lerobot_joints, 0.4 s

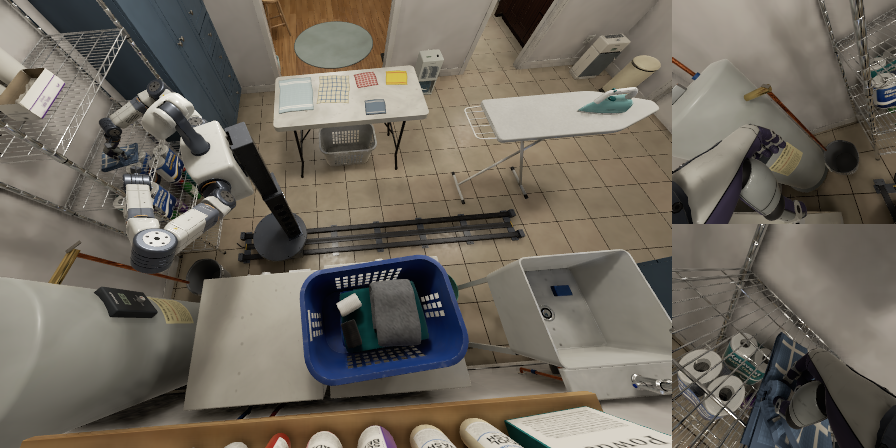R joints 109 73 -119 85 78 -46 31, 601 -516 993, 0 0 -100, 98 -20 0, 1, tips 15 37 123, 16 62 124, 6 44 67, -10 40 60, -21 40 54. L joints 151 46 -111 141 98 -76 90, 363 133 1188, 1 0 -100, -100 0 -1, 80, tips 15 1 124, 21 -94 126, 4 -95 126, -12 -95 121, -27 -94 108. Torso joints 719. Base. Camera -202 845 2010, -14 -38 -92, -90 42 -4
{"right_j1.pos": 108.7, "right_j2.pos": 73.1, "right_j3.pos": -119.4, "right_j4.pos": 85.3, "right_j5.pos": 78.1, "right_j6.pos": -45.6, "right_j7.pos": 30.8, "right_grip.pos": 1, "right_thumb_x.pos": 15.4, "right_thumb_y.pos": 36.7, "right_thumb_z.pos": 122.7, "right_index_x.pos": 16.1, "right_index_y.pos": 62.3, "right_index_z.pos": 123.9, "right_middle_x.pos": 6.5, "right_middle_y.pos": 43.7, "right_middle_z.pos": 67.1, "right_ring_x.pos": -9.6, "right_ring_y.pos": 40.0, "right_ring_z.pos": 59.6, "right_little_x.pos": -21.1, "right_little_y.pos": 40.3, "right_little_z.pos": 54.0, "left_j1.pos": 151.1, "left_j2.pos": 46.4, "left_j3.pos": -111.1, "left_j4.pos": 140.8, "left_j5.pos": 97.8, "left_j6.pos": -75.5, "left_j7.pos": 90.3, "left_grip.pos": 84, "left_thumb_x.pos": 14.8, "left_thumb_y.pos": 0.6, "left_thumb_z.pos": 124.1, "left_index_x.pos": 21.3, "left_index_y.pos": -94.4, "left_index_z.pos": 125.5, "left_middle_x.pos": 3.6, "left_middle_y.pos": -94.7, "left_middle_z.pos": 125.7, "left_ring_x.pos": -12.2, "left_ring_y.pos": -94.7, "left_ring_z.pos": 121.3, "left_little_x.pos": -27.3, "left_little_y.pos": -93.7, "left_little_z.pos": 107.5, "t1.pos": 719.2, "forward.pos": 0.0, "left.pos": 0.0, "turn_left.pos": 0.0}

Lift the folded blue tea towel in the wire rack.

{"right_j1.pos": 109.7, "right_j2.pos": 73.4, "right_j3.pos": -118.6, "right_j4.pos": 85.5, "right_j5.pos": 78.5, "right_j6.pos": -47.3, "right_j7.pos": 30.2, "right_grip.pos": 4, "right_thumb_x.pos": 15.2, "right_thumb_y.pos": 35.0, "right_thumb_z.pos": 123.1, "right_index_x.pos": 15.6, "right_index_y.pos": 63.1, "right_index_z.pos": 124.5, "right_middle_x.pos": 6.5, "right_middle_y.pos": 43.9, "right_middle_z.pos": 67.4, "right_ring_x.pos": -10.1, "right_ring_y.pos": 41.9, "right_ring_z.pos": 59.5, "right_little_x.pos": -21.2, "right_little_y.pos": 40.7, "right_little_z.pos": 54.4, "left_j1.pos": 151.1, "left_j2.pos": 46.4, "left_j3.pos": -111.1, "left_j4.pos": 140.8, "left_j5.pos": 97.8, "left_j6.pos": -75.6, "left_j7.pos": 90.3, "left_grip.pos": 84, "left_thumb_x.pos": 14.9, "left_thumb_y.pos": 1.5, "left_thumb_z.pos": 124.2, "left_index_x.pos": 21.3, "left_index_y.pos": -94.6, "left_index_z.pos": 125.5, "left_middle_x.pos": 3.6, "left_middle_y.pos": -95.1, "left_middle_z.pos": 125.7, "left_ring_x.pos": -12.0, "left_ring_y.pos": -95.0, "left_ring_z.pos": 121.9, "left_little_x.pos": -27.7, "left_little_y.pos": -95.3, "left_little_z.pos": 106.9, "t1.pos": 719.2, "forward.pos": -0.1, "left.pos": 0.0, "turn_left.pos": 0.0}
